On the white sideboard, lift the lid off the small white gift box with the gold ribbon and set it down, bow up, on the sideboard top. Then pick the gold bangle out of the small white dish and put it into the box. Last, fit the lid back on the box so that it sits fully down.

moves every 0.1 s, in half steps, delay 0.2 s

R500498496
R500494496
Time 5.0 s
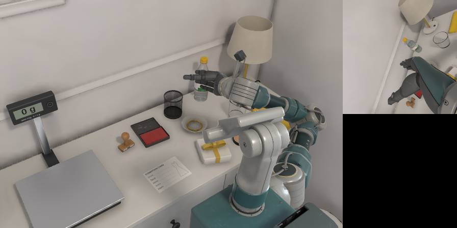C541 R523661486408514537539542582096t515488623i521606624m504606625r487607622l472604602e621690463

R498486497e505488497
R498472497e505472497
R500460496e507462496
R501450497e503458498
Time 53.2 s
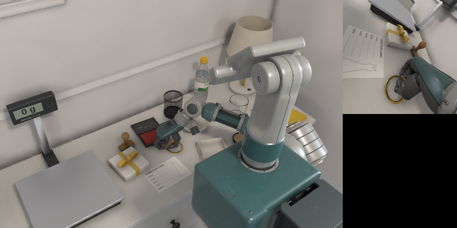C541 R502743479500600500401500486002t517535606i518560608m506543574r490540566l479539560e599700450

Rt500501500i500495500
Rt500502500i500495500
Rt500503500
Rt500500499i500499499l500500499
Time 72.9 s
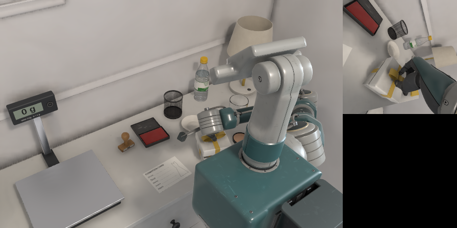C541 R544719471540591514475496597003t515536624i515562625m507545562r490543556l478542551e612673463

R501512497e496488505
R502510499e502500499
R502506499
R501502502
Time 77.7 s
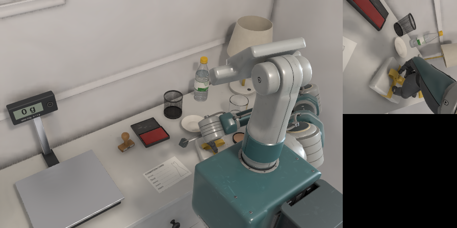C541 R545730473537593509476500597027t515516624i516572625m506543573r490539564l478540558e613668464

R501442497500500504500t500499500r500501501
R501436497497500514500r500501501
R503428498495500522500
R506426499494500525500
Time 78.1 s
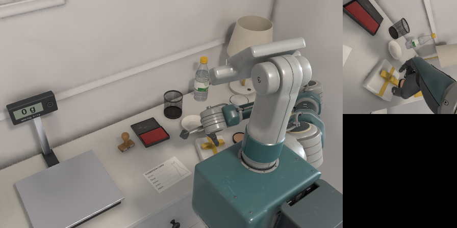C541 R545719473534594509476499597032t515514624i515579625m506544574r490540565l478539559e615665464

R503432498493500523500
R501444497494500520500
R501458497495500515500
R501476497498500508500
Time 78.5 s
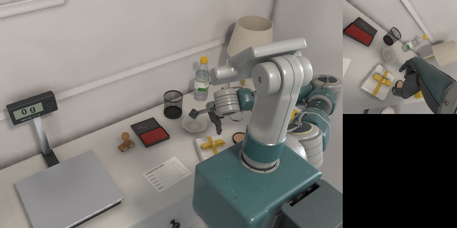C541 R546704473517598504476500597032t515514624i515579625m506544574r490540566l478539560e625658460

R499490498
hold
hold
hold
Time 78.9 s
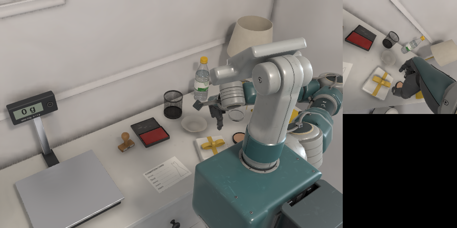C541 R546700473512599503476500597032t515514624i515579625m506544574r490540566l478539560e629655458

hold
R500500496
hold
R500500496
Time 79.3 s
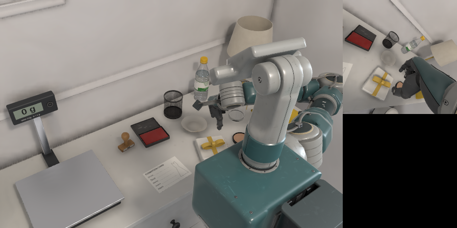C541 R545700473512599503476500597032t515514624i515579625m506544574r490540566l478539560e628655458

hold
hold
hold
hold
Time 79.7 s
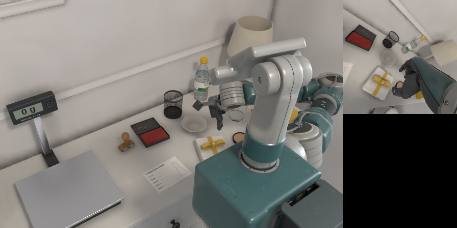C541 R546700473512599503476500597032t515514624i515579625m506544574r490540566l478539560e628655458

done
